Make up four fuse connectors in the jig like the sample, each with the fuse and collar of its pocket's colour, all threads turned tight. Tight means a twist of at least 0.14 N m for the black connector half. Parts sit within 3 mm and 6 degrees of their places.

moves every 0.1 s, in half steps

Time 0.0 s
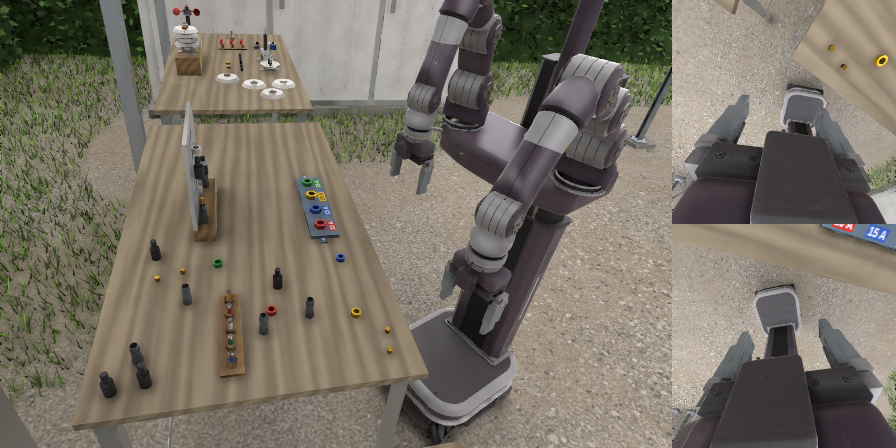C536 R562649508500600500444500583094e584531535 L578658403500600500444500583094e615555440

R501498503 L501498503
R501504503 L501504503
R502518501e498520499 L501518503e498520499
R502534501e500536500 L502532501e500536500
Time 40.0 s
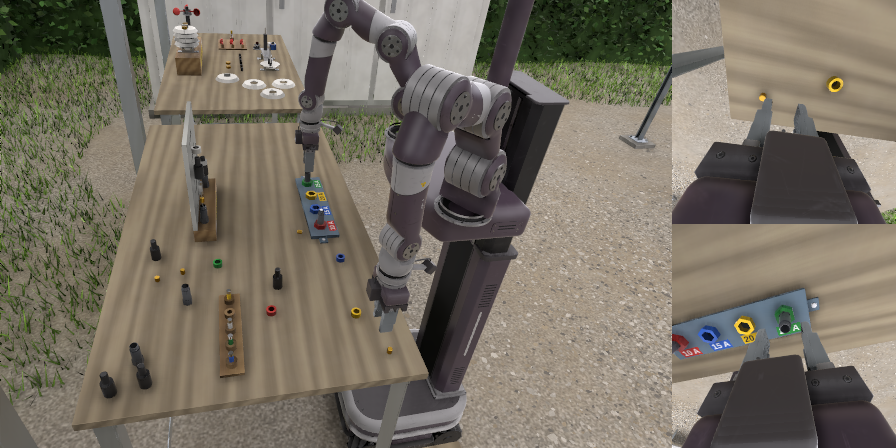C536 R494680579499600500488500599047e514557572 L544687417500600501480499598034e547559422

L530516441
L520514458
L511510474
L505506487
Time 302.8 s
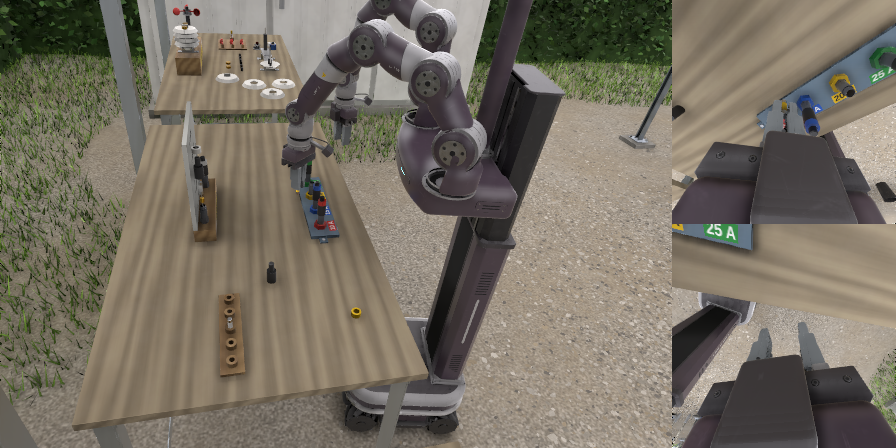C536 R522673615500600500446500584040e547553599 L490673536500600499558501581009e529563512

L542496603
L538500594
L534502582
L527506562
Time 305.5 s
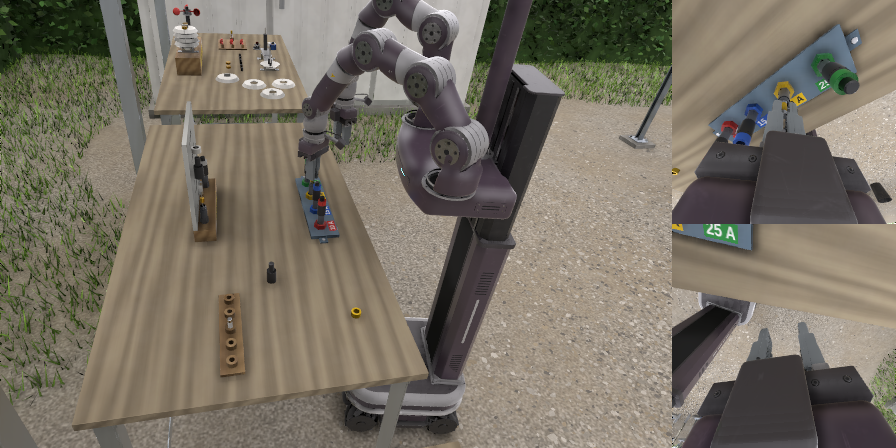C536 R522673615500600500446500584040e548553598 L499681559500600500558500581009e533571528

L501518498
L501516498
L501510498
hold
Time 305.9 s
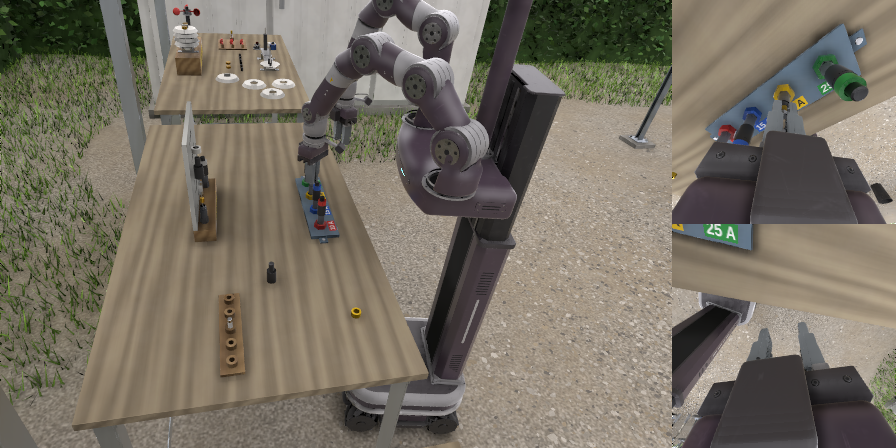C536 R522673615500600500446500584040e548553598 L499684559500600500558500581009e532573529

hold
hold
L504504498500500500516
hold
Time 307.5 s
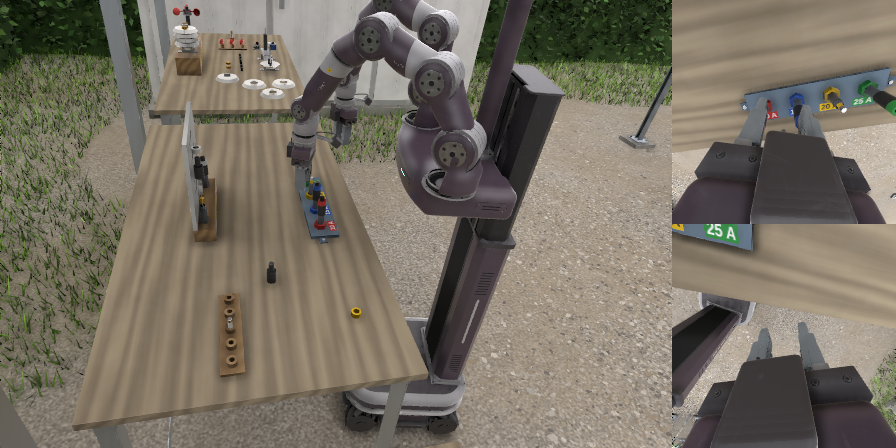C536 R522673615500600500446500584040e548553598 L492670529500600501516499599047e531558510

L478506390500472500500
L476506389497472501500
L477508388497470501500
L476508389497470501500
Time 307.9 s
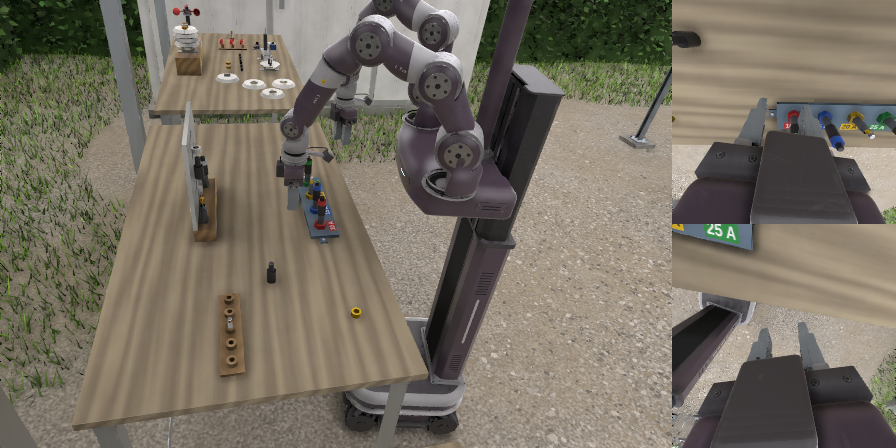C536 R522673615500600500446500584040e548553598 L487672506500600501494499600047e527558498

L476506389498472499500
L478506390498472499500
L478508390499472502500
L476510389499470502500
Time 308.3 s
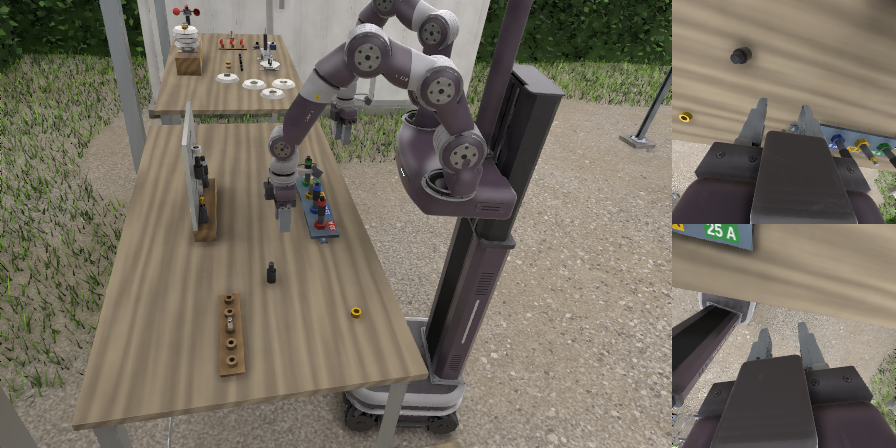C536 R522673615500600500446500584040e548553598 L481673483500600501473499596047e524559484

L479516396497470501500
L481522408497472501500
L485526429497472501500
L490528453497470501500
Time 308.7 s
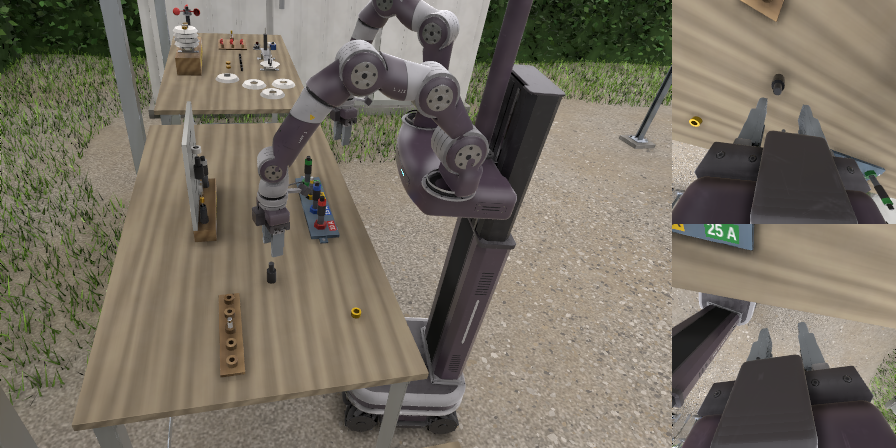C536 R522673614500600500446500584040e548553598 L477678466500600500453500588047e520565473

L496526475499470502500
L500518488500472500500
L502508497500478500500
L501502498
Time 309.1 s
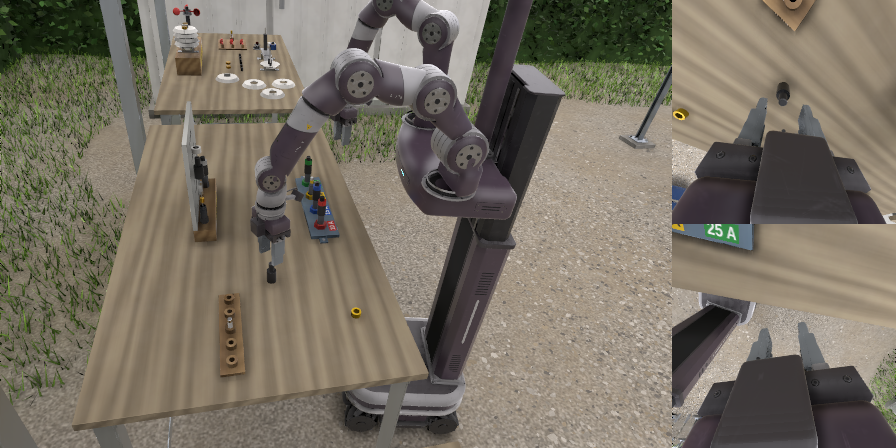C536 R522673615500600500446500584040e548553598 L477682464500600500438500578047e518568471

L503502499
L503500499
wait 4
L502498501
hold
L502500501
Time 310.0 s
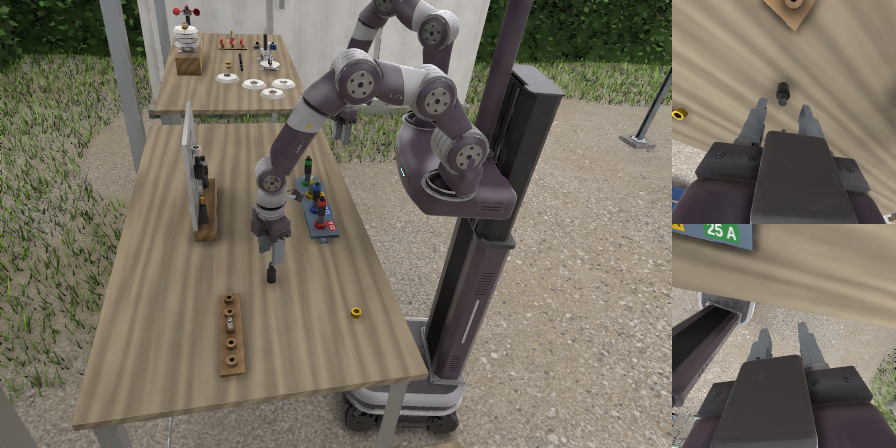C536 R522673615500600500446500584040e548553598 L477682464500600500438500578047e518568471

hold
hold
L501526498
L502556497
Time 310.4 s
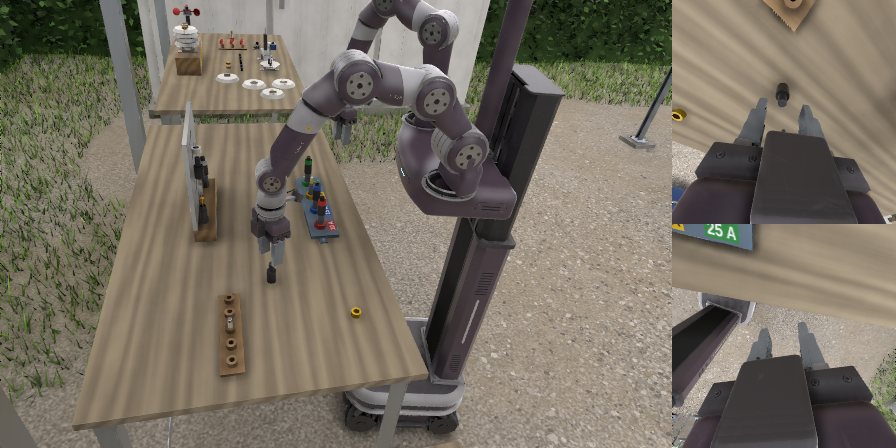C536 R522673615500600500446500584040e548553598 L477684464500600500438500578047e517570471

L502572497
L501572498
L503548499
L503518499
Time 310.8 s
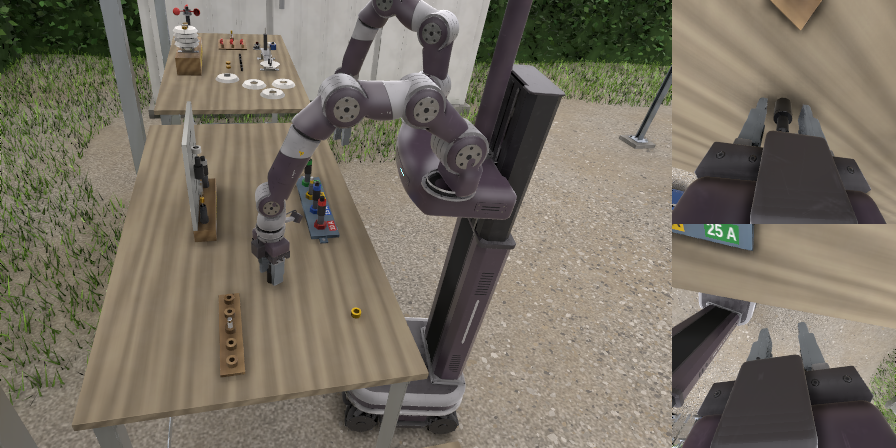C536 R522673614500600500446500584040e548553598 L477698464500600500438500578047e513581470

hold
hold
L502498501500500500460
L502500501500500500460
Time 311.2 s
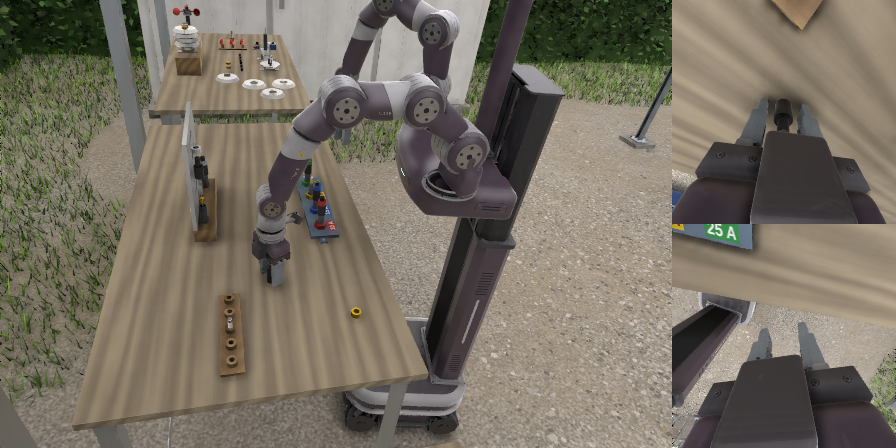C536 R522673615500600500446500584040e548553598 L477699464500600500438500578029e513581470

L501500498500500500471
hold
L503496499
L503482499
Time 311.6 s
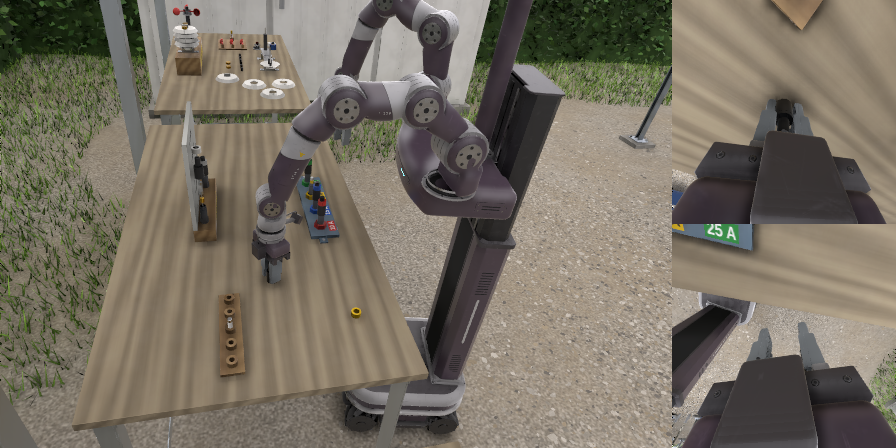C536 R522673615500600500446500584040e548553598 L477698464500600500438500578024e513581470

L502462501
L502438501
L504420500
L503406502
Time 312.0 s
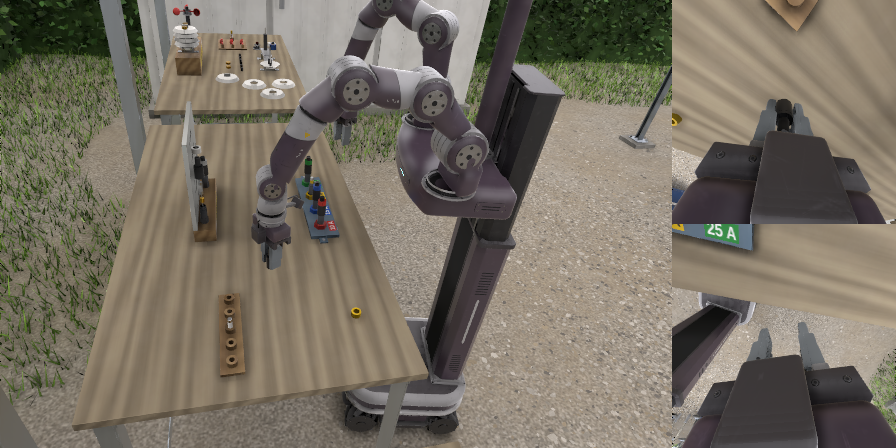C536 R522673615500600500446500584040e548553598 L477684464500600500438500578024e517572471

L505400507500498500500
L509410533500488500500
L517430563501476498500
L522456586501472498500
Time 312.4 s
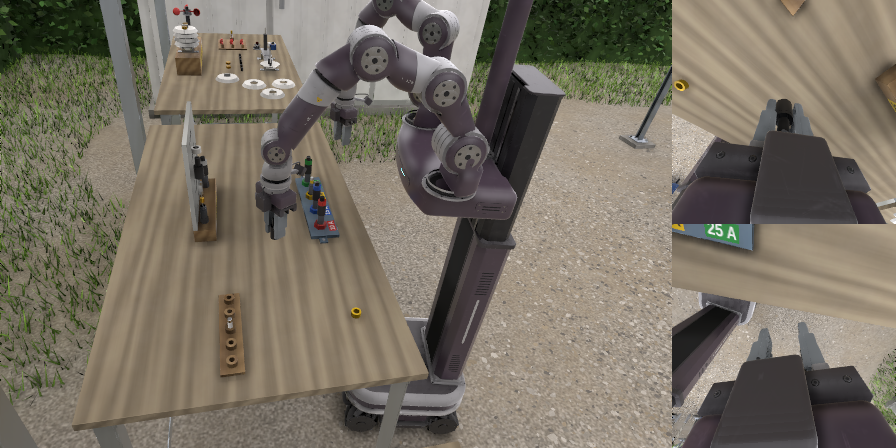C536 R522673614500600500446500584040e548553598 L479667473499600500429500570024e525558476

L524476599501470498500
L525492605501470498500
L525498605503472499500
L526500603502472501500
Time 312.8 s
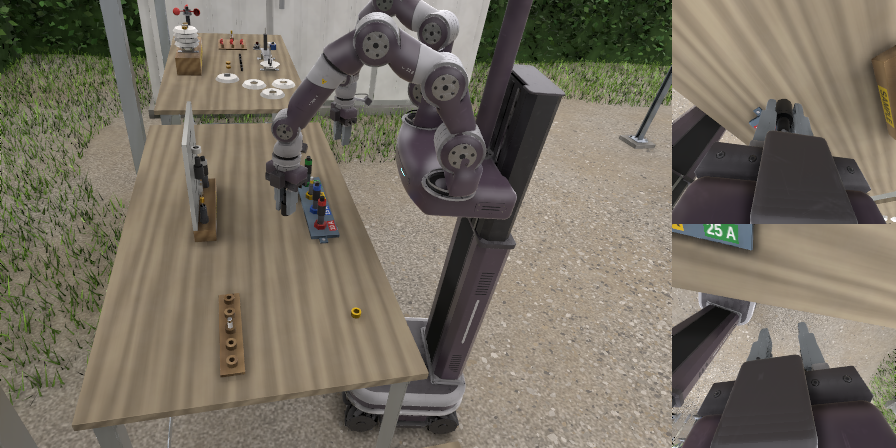C536 R522673615500600500446500584040e548553598 L484666495500600499416500554024e528554488

L526500603502470501500
L525502605503470499500
L525502605503470499500
L525500605503470499500
